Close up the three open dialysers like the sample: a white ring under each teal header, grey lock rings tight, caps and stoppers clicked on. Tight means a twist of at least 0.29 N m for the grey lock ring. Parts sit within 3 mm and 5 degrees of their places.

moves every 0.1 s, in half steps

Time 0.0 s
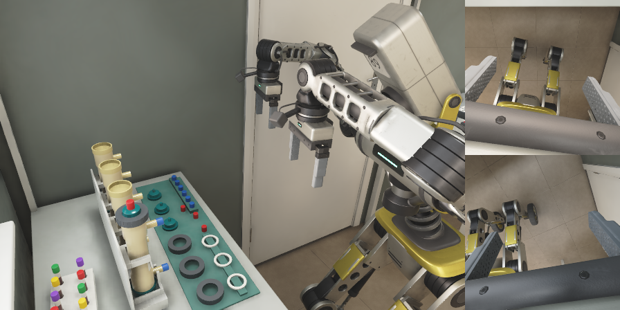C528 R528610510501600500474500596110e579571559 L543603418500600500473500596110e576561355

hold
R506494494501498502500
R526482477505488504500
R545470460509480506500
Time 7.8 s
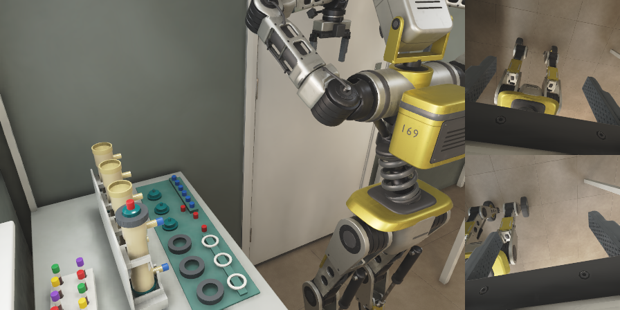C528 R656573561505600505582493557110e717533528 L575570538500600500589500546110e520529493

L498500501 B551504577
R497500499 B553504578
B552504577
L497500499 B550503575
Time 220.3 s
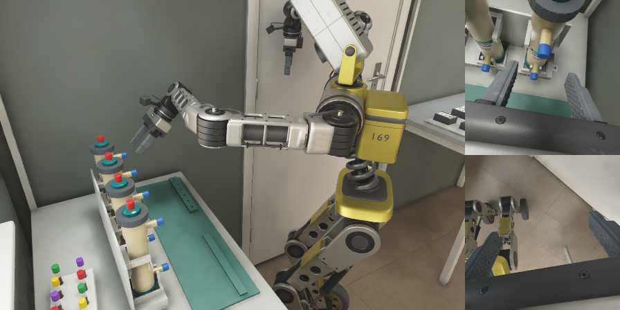C528 R556590591500600507520493598110e623551610 L428626493437570468454500589060e491587444

L573452541
L558462532
L539474520
L520488509
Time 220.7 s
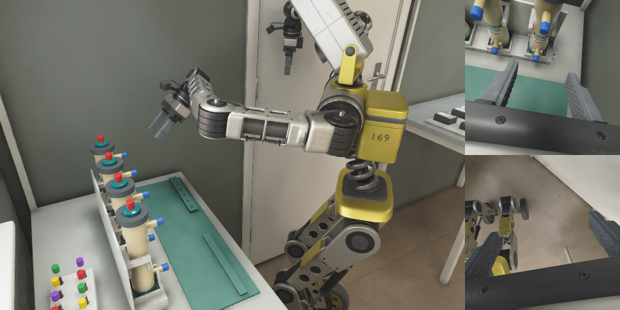C528 R556590591500600507520493598110e623551610 L440619499437570468455500589060e492583447

L507496503
hold
hold
hold
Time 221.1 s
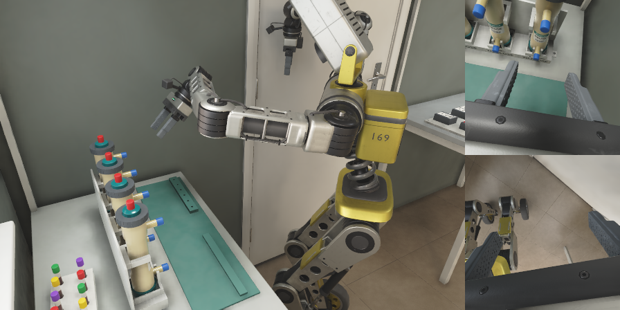C528 R556590591500600507520493598110e623551610 L441618500437570467454500589060e492582448

hold
hold
hold
hold
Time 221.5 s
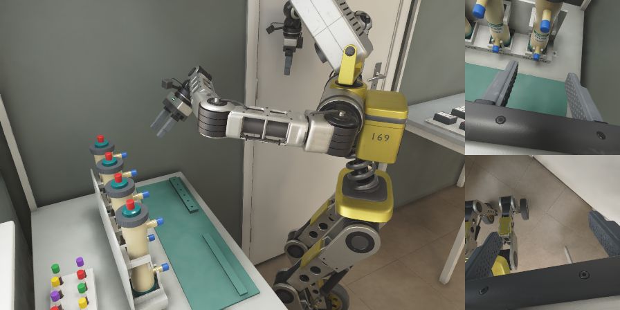C528 R556590591500600507520493598110e623551610 L441618500437570468454500589060e492582448

hold
hold
hold
hold
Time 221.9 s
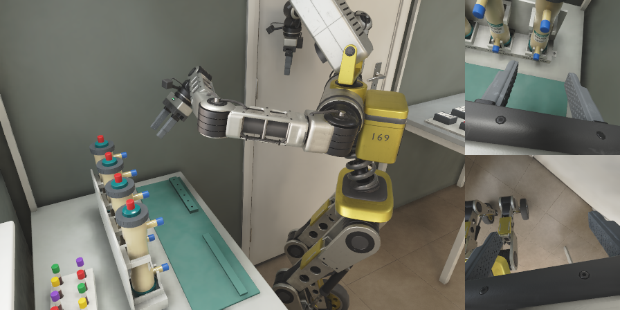C528 R556590591500600507520493598110e623551610 L441618500437570468454500589060e492582448

done
